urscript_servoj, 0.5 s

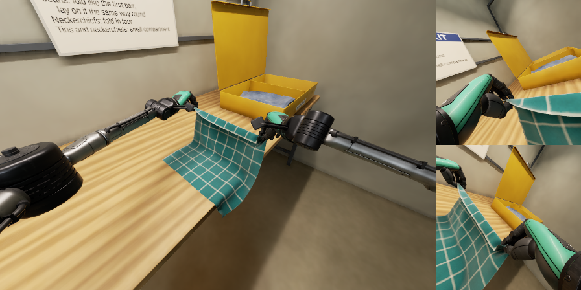R joints 76 56 -68 118 28 -65 74, 601 -155 998, 42 13 -90, 91 -9 41, 0, tips 14 44 124, 25 49 125, 4 51 127, -13 47 122, -28 49 110. L joints 88 20 -80 44 62 -10 27, 833 105 999, 58 -33 -74, -76 12 -64, 0, tips 15 -44 122, 21 -57 125, 4 -57 124, -13 -53 122, -28 -54 109. Torso joints 225. Base. Head 0 28. Camera 157 0 1291, 80 0 -59, 0 -100 0
servoj([1.3346, 0.9776, -1.1843, 2.0525, 0.4827, -1.1282, 1.2924]) # right
rq_move(255) # right
set_thumb([0.014, 0.044, 0.124]) # right
set_index([0.025, 0.049, 0.125]) # right
set_middle([0.004, 0.051, 0.127]) # right
set_ring([-0.013, 0.047, 0.122]) # right
set_little([-0.028, 0.049, 0.110]) # right
servoj([1.5312, 0.3576, -1.3881, 0.7661, 1.0845, -0.1674, 0.4732]) # left
rq_move(255) # left
set_thumb([0.015, -0.044, 0.122]) # left
set_index([0.021, -0.057, 0.125]) # left
set_middle([0.004, -0.057, 0.124]) # left
set_ring([-0.013, -0.053, 0.122]) # left
set_little([-0.028, -0.054, 0.109]) # left
set_torso([0.225])
set_base([0.000, 0.000, 0.0000])
set_head([-0.0006, 0.4894])

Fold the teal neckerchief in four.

servoj([1.2784, 0.9798, -1.2094, 2.0134, 0.4095, -1.0584, 1.3211]) # right
set_thumb([0.018, 0.064, 0.115]) # right
set_index([0.019, 0.036, 0.120]) # right
set_middle([0.005, 0.041, 0.122]) # right
servoj([1.5342, 0.2583, -1.5038, 0.5878, 1.5830, -0.0709, 0.0563]) # left
rq_move(254) # left
set_thumb([0.017, -0.053, 0.118]) # left
set_index([0.020, -0.048, 0.122]) # left
set_middle([0.004, -0.054, 0.123]) # left
set_base([0.000, 0.000, -0.0002])
